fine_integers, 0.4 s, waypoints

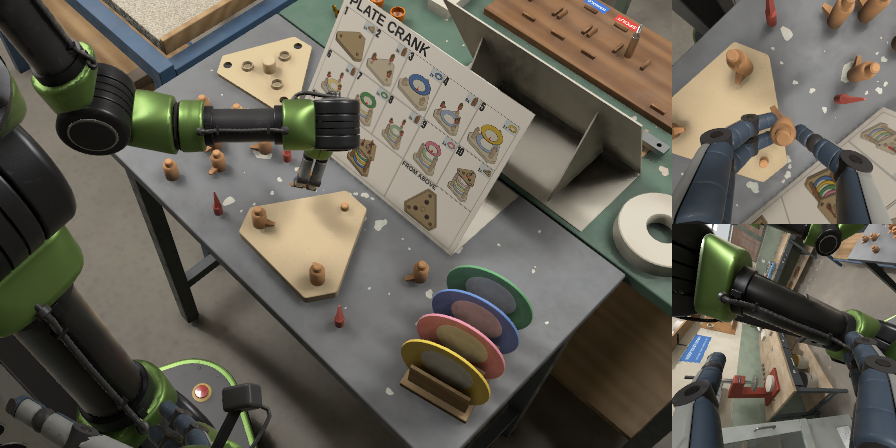R 122 -346 1420, -52 79 -32, 55 2 -84, 126, tips 0 -75 146, 12 74 147, -12 74 147. L 460 183 941, -24 10 -97, 39 92 0, 17, tips 0 18 145, 12 -16 146, -12 -16 146. Base. Camera 228 -602 2019, 19 51 -84, 94 -35 0
12224,-34638,141958,-16363,-9659,590,12610,0,-7484,14559,1152,7363,14674,-1151,7363,14674,45972,18257,94096,-5756,-28265,-791,1745,0,1835,14461,1151,-1608,14628,-1152,-1632,14636,0,0,0

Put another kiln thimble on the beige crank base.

12182,-34649,141955,-16364,-9666,580,12610,0,-7483,14560,1151,7361,14675,-1152,7361,14675,51472,13344,93332,-2339,-28664,-253,274,0,869,14128,1151,-859,14367,-1152,-879,14372,-11,15,-2
